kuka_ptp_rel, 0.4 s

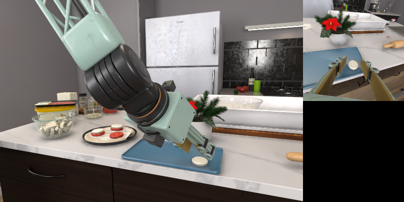R joints 81 50 97 90 42 44, 400 -905 55, 72 -29 -63, -37 -93 0, 61. Torso joints 162. Base. Camera -153 -986 286, 92 35 -17, 36 -93 -2

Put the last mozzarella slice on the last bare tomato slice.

PTP_REL {A1 -0.23, A2 1.50, A3 -0.49, A4 1.36, A5 -0.09, A6 -1.55}
